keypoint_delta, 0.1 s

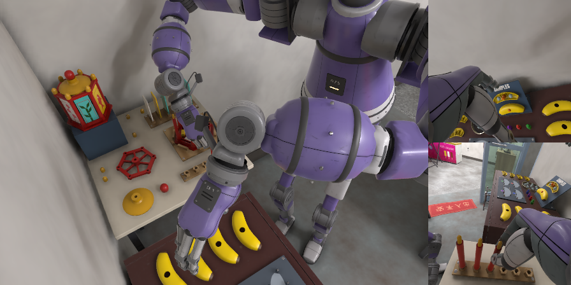R -73 720 644, 33 94 9, 26 0 -97, 2, tips 15 34 124, 16 59 126, 6 43 74, -10 40 66. L -62 518 244, 0 100 0, 61 0 79, 96, tips 15 12 123, 21 -106 124, 4 -106 125, -13 -107 122. Base. Camera 1632, -6 75 66, 100 8 0

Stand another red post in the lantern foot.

R500498500501500496499500504t500501500i500498500m500500499r500500500 L500500500
